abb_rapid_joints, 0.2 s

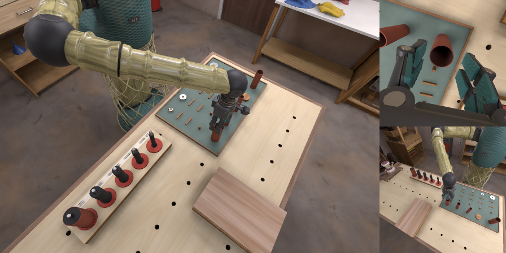R joints 105 20 66 80 -72 -74 -141, 854 -12 1051, 0 0 -100, 26 -97 0, 59. Torso joints 740. Base. Camera 1072 -383 1697, -37 35 -86, 63 78 4
MoveAbsJ [105.1,20.3,65.5,80.4,-72.1,-74.1,-140.6], vmax, fine, tool0;
g_MoveTo 59.2;
Set_torso [739.6];
Set_base [0.0,0.0,0.0];

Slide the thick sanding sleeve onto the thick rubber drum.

MoveAbsJ [104.4,20.0,65.0,80.1,-72.4,-73.2,-140.5], vmax, fine, tool0;
